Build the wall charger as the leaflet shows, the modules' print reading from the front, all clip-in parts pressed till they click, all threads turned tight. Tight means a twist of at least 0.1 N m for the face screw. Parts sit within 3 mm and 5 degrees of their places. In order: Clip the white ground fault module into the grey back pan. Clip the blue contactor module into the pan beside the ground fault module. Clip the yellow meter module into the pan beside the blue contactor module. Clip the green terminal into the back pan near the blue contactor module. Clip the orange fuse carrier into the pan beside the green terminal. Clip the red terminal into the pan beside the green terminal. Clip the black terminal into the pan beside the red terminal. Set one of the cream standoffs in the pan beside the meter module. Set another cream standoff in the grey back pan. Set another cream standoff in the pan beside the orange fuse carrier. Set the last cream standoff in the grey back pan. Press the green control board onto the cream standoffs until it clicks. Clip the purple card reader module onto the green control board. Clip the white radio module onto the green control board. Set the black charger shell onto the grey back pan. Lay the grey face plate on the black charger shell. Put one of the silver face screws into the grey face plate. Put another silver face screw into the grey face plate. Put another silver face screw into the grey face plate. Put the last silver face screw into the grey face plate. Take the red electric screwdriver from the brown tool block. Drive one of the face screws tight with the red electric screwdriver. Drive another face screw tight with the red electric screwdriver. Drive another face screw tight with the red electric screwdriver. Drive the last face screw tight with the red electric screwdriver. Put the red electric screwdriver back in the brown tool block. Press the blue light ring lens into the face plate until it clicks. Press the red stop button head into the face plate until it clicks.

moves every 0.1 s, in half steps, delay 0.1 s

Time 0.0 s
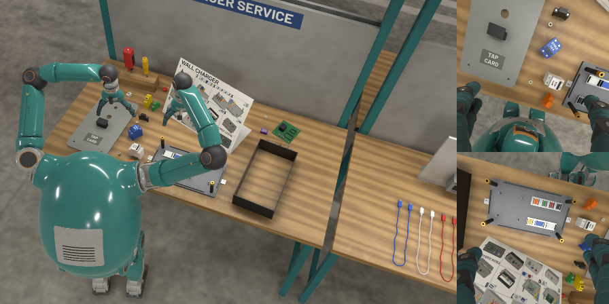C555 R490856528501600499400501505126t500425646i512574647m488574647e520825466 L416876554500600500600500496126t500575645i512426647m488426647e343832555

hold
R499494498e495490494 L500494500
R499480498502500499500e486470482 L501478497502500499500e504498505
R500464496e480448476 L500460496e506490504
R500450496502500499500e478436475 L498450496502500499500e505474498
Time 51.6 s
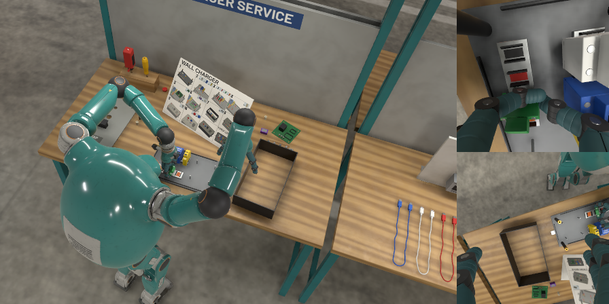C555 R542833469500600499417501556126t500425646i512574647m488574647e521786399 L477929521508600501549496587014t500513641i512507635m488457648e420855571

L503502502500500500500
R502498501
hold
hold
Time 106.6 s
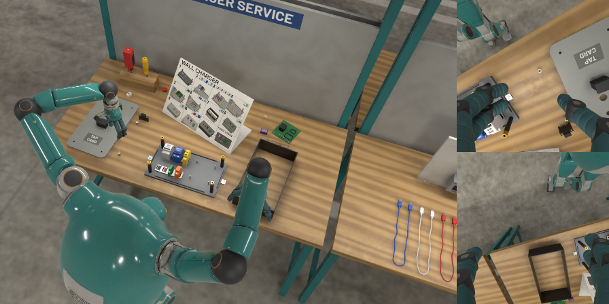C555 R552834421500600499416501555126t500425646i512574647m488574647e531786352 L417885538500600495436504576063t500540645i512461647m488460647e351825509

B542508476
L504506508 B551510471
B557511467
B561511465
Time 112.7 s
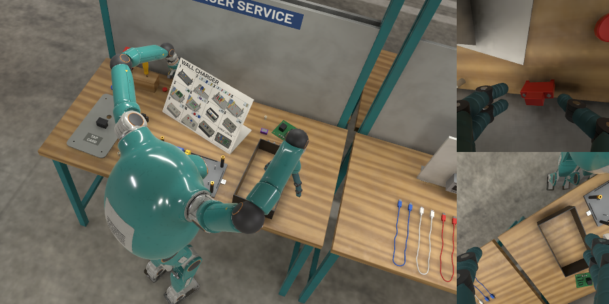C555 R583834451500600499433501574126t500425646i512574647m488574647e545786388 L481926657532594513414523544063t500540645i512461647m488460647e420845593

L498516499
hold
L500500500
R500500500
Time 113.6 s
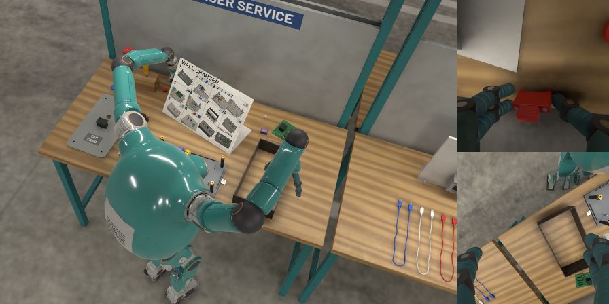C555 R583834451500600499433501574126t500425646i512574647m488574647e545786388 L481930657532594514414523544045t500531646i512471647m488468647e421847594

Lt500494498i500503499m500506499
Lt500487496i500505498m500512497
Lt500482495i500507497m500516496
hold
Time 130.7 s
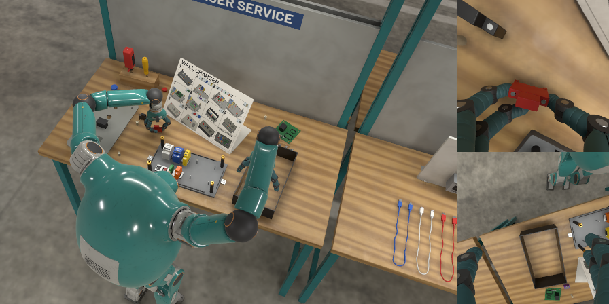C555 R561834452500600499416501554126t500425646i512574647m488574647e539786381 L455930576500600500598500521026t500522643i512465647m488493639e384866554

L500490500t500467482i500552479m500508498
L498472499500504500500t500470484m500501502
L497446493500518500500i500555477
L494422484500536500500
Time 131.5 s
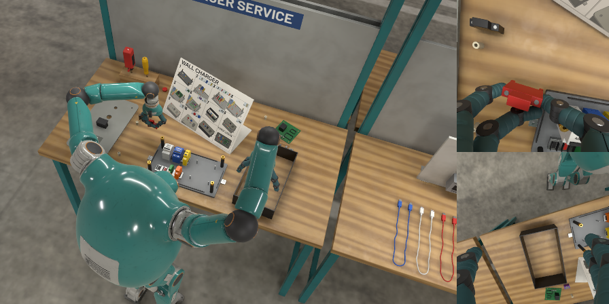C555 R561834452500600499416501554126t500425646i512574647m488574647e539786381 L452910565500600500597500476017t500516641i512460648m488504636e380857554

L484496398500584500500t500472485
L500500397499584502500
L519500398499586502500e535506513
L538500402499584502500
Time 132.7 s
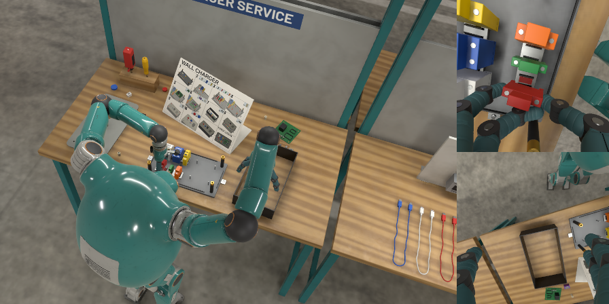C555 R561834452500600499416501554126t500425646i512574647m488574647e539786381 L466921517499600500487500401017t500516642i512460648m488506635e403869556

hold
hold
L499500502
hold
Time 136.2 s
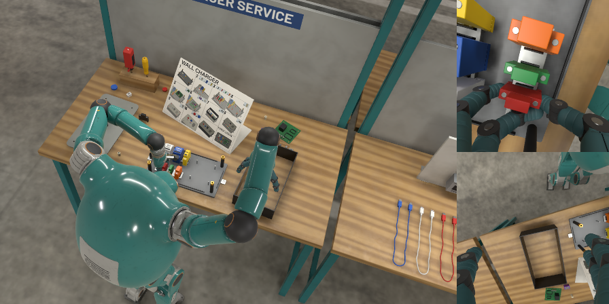C555 R560834451500600499416501554126t500425646i512574647m488574647e539786381 L467929517506600507490507401015t500514640i512458647m488505635e401874554

hold
R498498499
hold
hold
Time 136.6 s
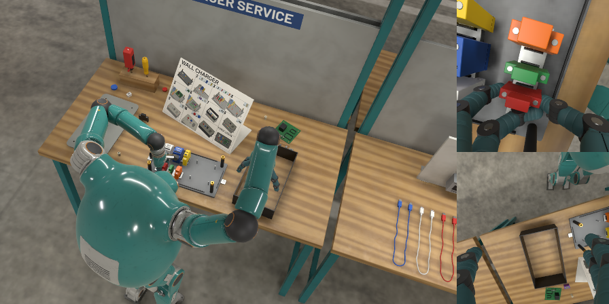C555 R561834451500600499416501554126t500425646i512574647m488574647e539786381 L467928517506600506490507401016t500514641i512458647m488505635e402874555

L501502506t500471482i500550484
L502502511499498502500t500485493i500526496
L503502517t500501500i500500501m500499500
L502504521t500501500i500498500m500498500
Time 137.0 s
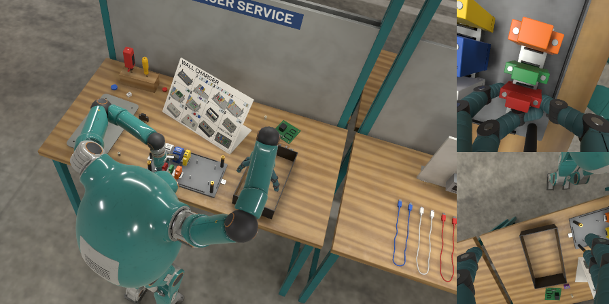C555 R561834451500600499416501554126t500425646i512574647m488574647e539786381 L467928517505600506490506401016t500515641i512458647m488505635e401874555

L503500524t500501500i500496500m500496501
L502484518t500499499i500494500m500496501
L501464516500496500500t500507501i500490500m500482506
L494438518500482500500t500512501i500491499m500467509
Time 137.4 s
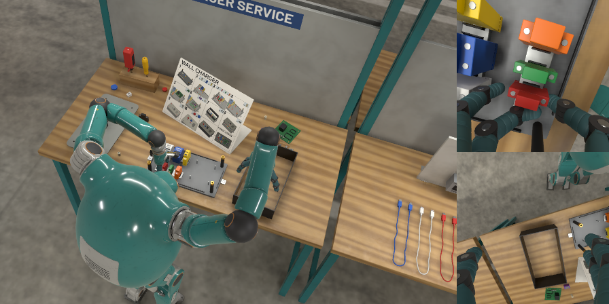C555 R561834451500600499416501554126t500425646i512574647m488574647e539786381 L467927519505600505490506401030t500526644i512456648m488503636e400872555

L488420528502462501500t500514501i500489498m500467508
L472442539499438502500t500510501i500492498m500475505
L460470550499422502500t500504501i500500499m500486502
L456490552498416503500i500505500
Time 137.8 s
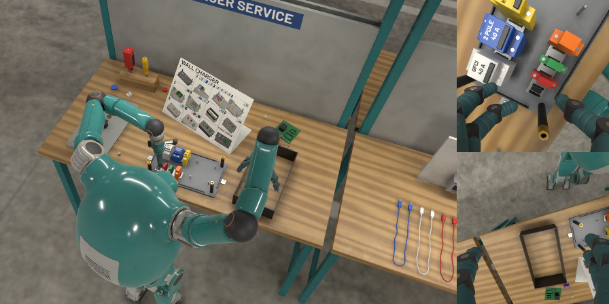C555 R561834452500600499416501554126t500425646i512574647m488574647e539786381 L463913525503600506518506402064t500539645i512446647m488470645e396863556

L461496548498414503500i500507501m500496501
L465498546499414502500i500508500
L466500544500414500500i500508500
L467502540500416500500i500508500m500499500
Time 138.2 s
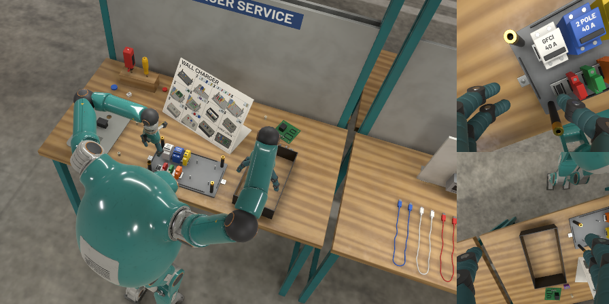C555 R561834452500600499416501554126t500425646i512574647m488574647e539786381 L454911536498600505574505433065t500539645i512452647m488463646e385860555

L467502540499416502500i500507500
L471500541499416502500i500506500
L474500540500414500500
L475500541500414500500i500502500e468484490
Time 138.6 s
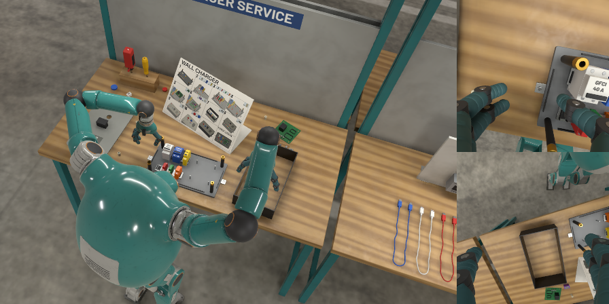C555 R561834452500600499416501554126t500425646i512574647m488574647e539786381 L447911545495600503599506491061t500539645i512460647m488462646e376858552

L475502541498414499500
L479500544500416500500
L482500543500416500500
L486500544500414500500
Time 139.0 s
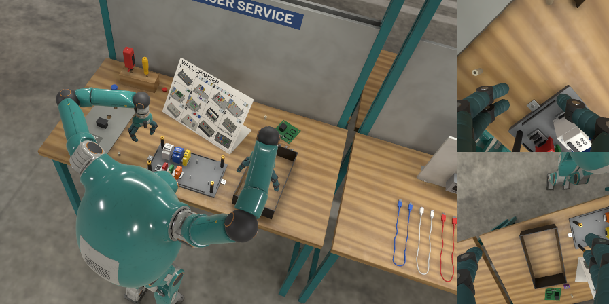C555 R561834452500600499416501554126t500425646i512574647m488574647e539786381 L441911554495600499584505553060t500539645i512462647m488462646e370856550

L486502547501414498500
L490502549503416500500
L491500547502416501500
L495500548502414501500
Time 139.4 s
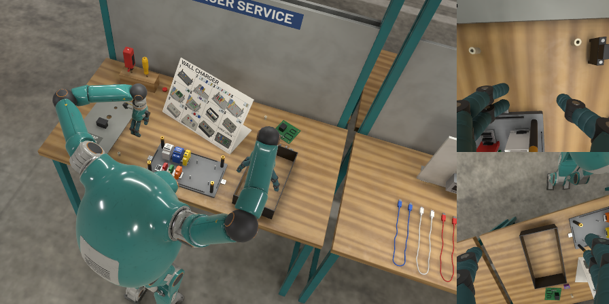C555 R561834452500600499416501554126t500425646i512574647m488574647e539786381 L438912564497600497535504594060t500539645i512462647m488462646e368855549

L496502551502414501500
L497502552503416500500
L499500553503416500500
L500500552502416501500
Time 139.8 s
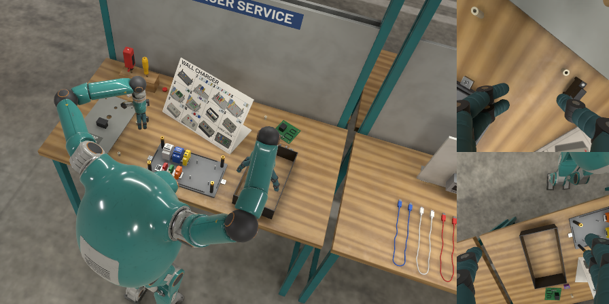C555 R561834452500600499416501554126t500425646i512574647m488574647e539786381 L437912575498600497470503595060t500539645i512462647m488462646e369856549

L499500553502414501500
L498500558502414501500
L498502562503416502500
L498512558503424502500
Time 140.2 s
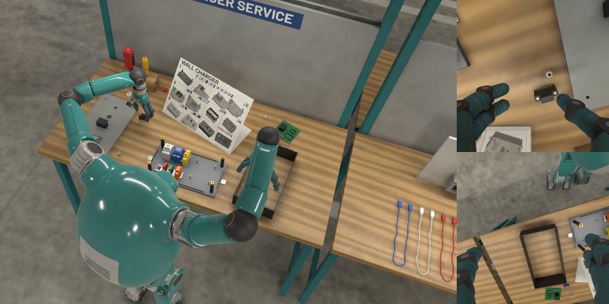C555 R561834452500600499416501554126t500425646i512574647m488574647e539786381 L437912587499600497418501558060t500539645i512462647m488462646e373857551

L498520550502436501500
L498526530502460501500
L499526509503482500500
L498516499501494498500
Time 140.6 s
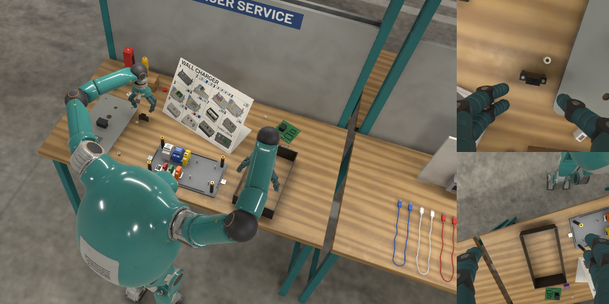C555 R561834452500600499416501554126t500425646i512574647m488574647e539786381 L436916598499600498401499515060t500539645i512462647m488462646e378860553

hold
L500500500
hold
L501502498
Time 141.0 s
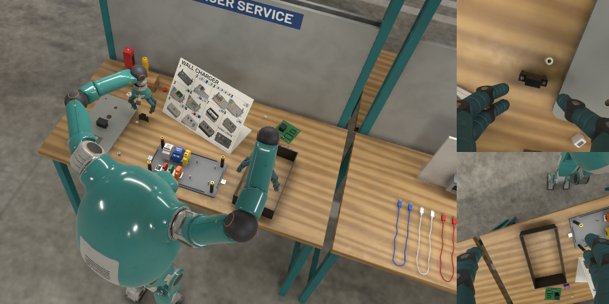C555 R561834452500600499416501554126t500425646i512574647m488574647e539786381 L436918597500600499401500512060t500539645i512462647m488462646e377861552

L501514496502500501500
L500528493
L499542492
L499550494501502498500
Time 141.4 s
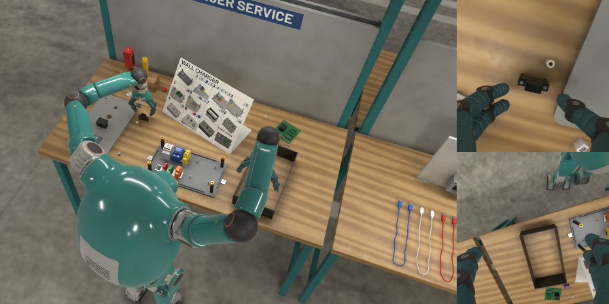C555 R561834452500600499416501554126t500425646i512574647m488574647e539786381 L436922596499600499401499512060t500539645i512462647m488462646e377862552

L500540497
L500526500
L500512500
hold
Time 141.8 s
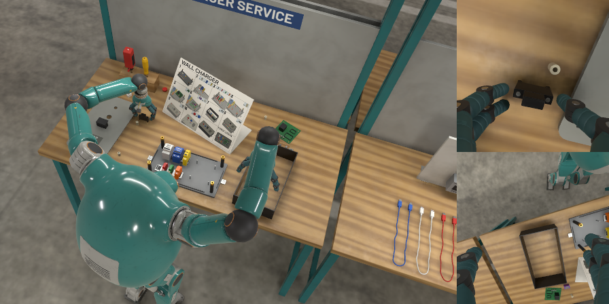C555 R561834452500600499416501554126t500425646i512574647m488574647e539786381 L436930596500600500401500513060t500539645i512462647m488462646e377866551

hold
L500500500
Lt500496500i500504500m500504500
Lt500488500i500512500m500512500
Lt500488500i500512500m500512500
Lt500488500i500512500m500512500
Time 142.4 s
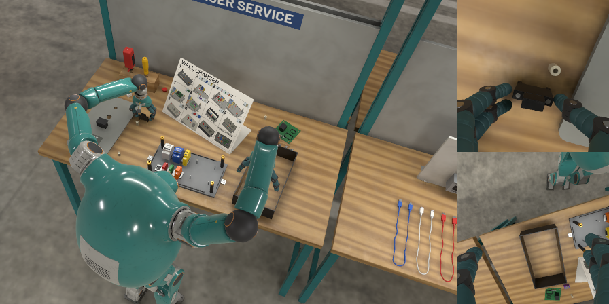C555 R561834452500600499416501554126t500425646i512574647m488574647e539786381 L436930596500600500401500513048t500533646i512468647m488468647e377866551

Lt500501500i500499500m500512500
Lt500486496i500512497m500509498
Lt500471488i500524492m500517493
Lt500461480i500533487m500522488
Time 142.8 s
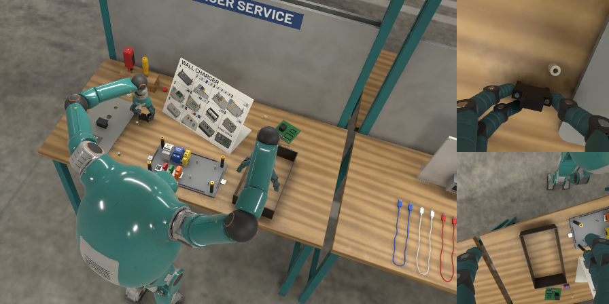C555 R561834452500600499416501554126t500425646i512574647m488574647e539786381 L436930596500600500401500513036t500528645i512469647m488481646e377866551

Lt500465482i500535486m500518491
Lt500468484i500543484m500512495
L500498500t500472487i500547483m500504500
L500482500502508501500m500501502
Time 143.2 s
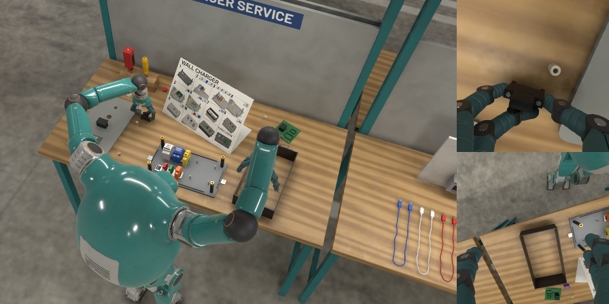C555 R561834452500600499416501554126t500425646i512574647m488574647e539786381 L436930596500600500401500513020t500519642i512462647m488501636e377866551

L501460498502520501500t500474488
L503438492500544500500
L506426482500570500500
L509434467500584500500
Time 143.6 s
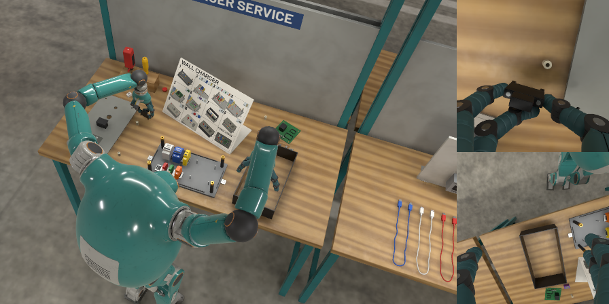C555 R561834452500600499416501554126t500425646i512574647m488574647e539786381 L436920595499600501407499536020t500519643i512462647m488501638e376862552

L512450455500588500500
L517468448500588500500
L518480447500588500500e492482497
L517490446499588502500
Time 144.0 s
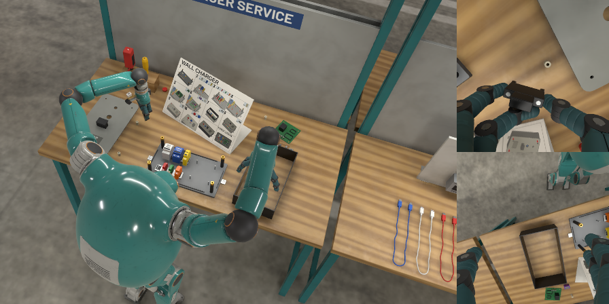C555 R561834452500600499416501554126t500425646i512574647m488574647e539786381 L440910585500600501450499586020t500519643i512462647m488501638e373856551

L515496447500586500500
L514502449500588500500
L516500450500588500500
L516500450500588500500
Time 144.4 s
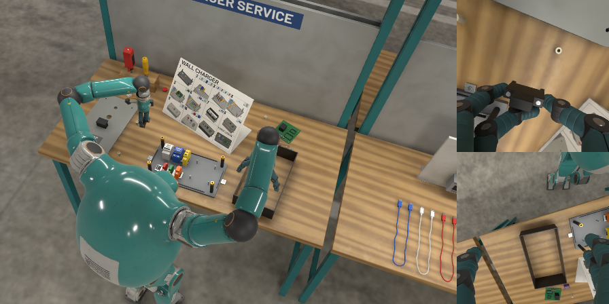C555 R561834452500600499416501554126t500425646i512574647m488574647e539786381 L443909573500600501514499599020t500519643i512462647m488501638e372855551

L515500452500588500500
L514500453500586500500
L515500452500586500500
L515500452500588500500
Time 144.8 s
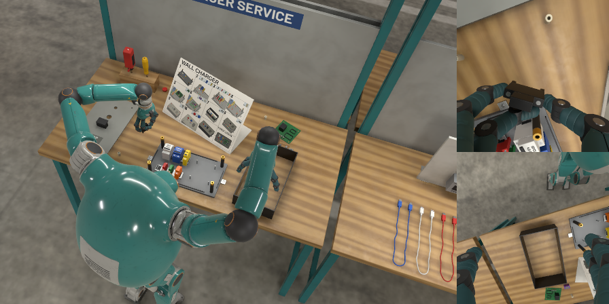C555 R561834452500600499416501554126t500425646i512574647m488574647e539786381 L447909562500600501572499569020t500519643i512462647m488501638e373855551

L515500452500588500500
L515500452500588500500t500475488i500548481m500500499
L515500452500588500500
L516500450500588500500
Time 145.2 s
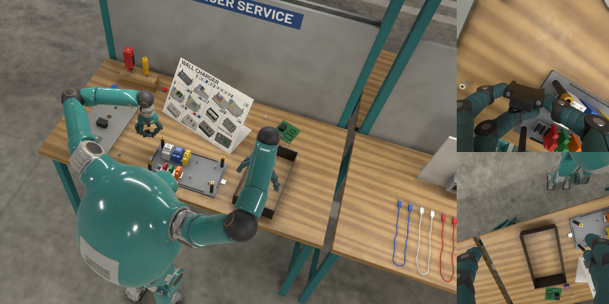C555 R561834452500600499416501554126t500425646i512574647m488574647e539786381 L450909552500600500600500509020t500519643i512462647m488501638e375856552

L516500450500588500500
L516500450500588500500
L515502447500588500500
L516502443502588501500e535504510
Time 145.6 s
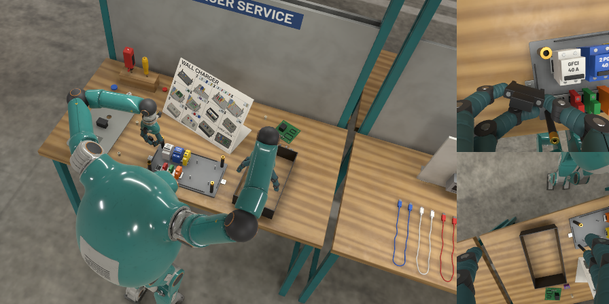C555 R561834452500600499416501554126t500425646i512574647m488574647e539786381 L454909541500600500583500444020t500519643i512462647m488501637e380858553

L517504441500586500500e539506511
L520514441500586500500e543516509
L518526440500586500500
L516538450500578500500
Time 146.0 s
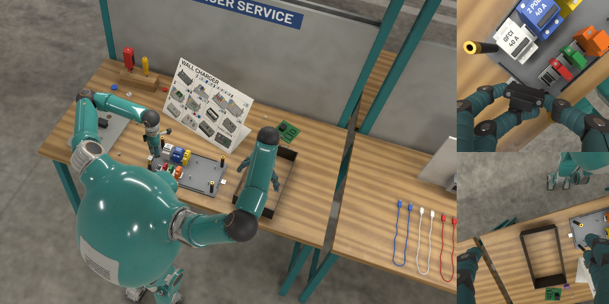C555 R561834452500600499416501555126t500425646i512574647m488574647e539786381 L458912528500600501531501405020t500519643i512462647m488501637e388861556

L511552464500566500500
L506546482498544499500t500475489
L502532494498522499500
L500518500
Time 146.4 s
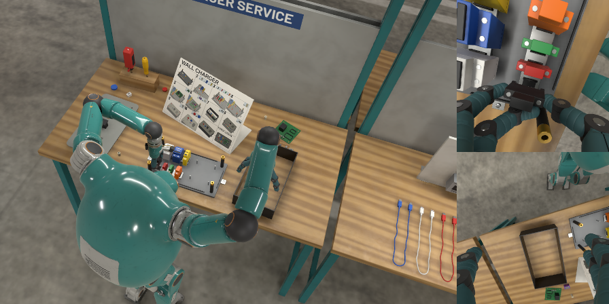C555 R561834452500600499416501554126t500425646i512574647m488574647e539786381 L460921521500600500489500401021t500519643i512462647m488501637e394868555

L500506500t500473488i500549480m500501500
hold
hold
L500500500503500500500
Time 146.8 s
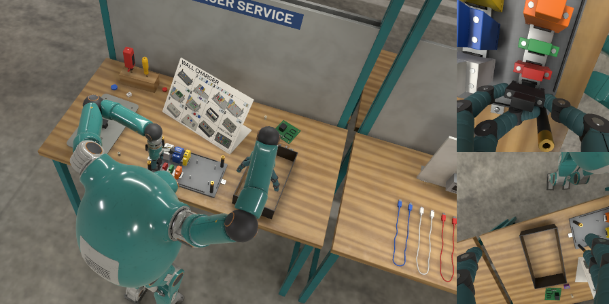C555 R561834452500600499416501554126t500425646i512574647m488574647e539786381 L460923521500600500487500401020t500520644i512463647m488502637e394869555

L498502499
L500504497504498498500
L500506497504498498500
L500506497504498498500
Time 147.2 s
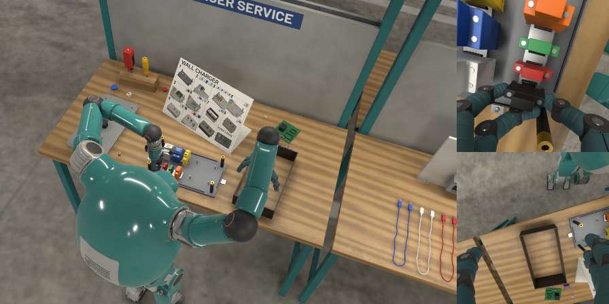C555 R561834452500600499416501554126t500425646i512574647m488574647e539786381 L460923521501600502488503401020t500520644i512463647m488502637e394869555

L498504499504498498500
L498506499
L500508500
L500510500
